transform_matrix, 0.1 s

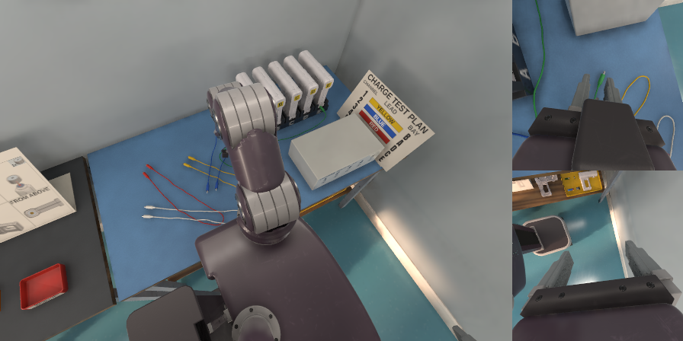R 302 -166 452, 32 29 -90, 95 -11 30, 94. L 218 487 79, 52 -28 -81, -44 -90 3, 29. Base. Head 63 63. Camera -31 58 934, 21 40 -89, 89 -45 0
right matrix: 0.008 0.947 0.322 0.302 0.950 -0.108 0.292 -0.166 0.311 0.304 -0.900 0.452; gripper: 0.094
left matrix: 0.735 -0.439 0.516 0.218 -0.338 -0.898 -0.283 0.487 0.588 0.033 -0.808 0.079; gripper: 0.029
base: 0.000 0.000 0.000
head: 1.100 1.099

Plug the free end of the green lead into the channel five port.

right matrix: 0.008 0.947 0.322 0.302 0.950 -0.108 0.292 -0.166 0.311 0.304 -0.901 0.452
left matrix: 0.673 -0.554 0.490 0.211 -0.440 -0.832 -0.337 0.480 0.595 0.011 -0.804 0.077; gripper: 0.031
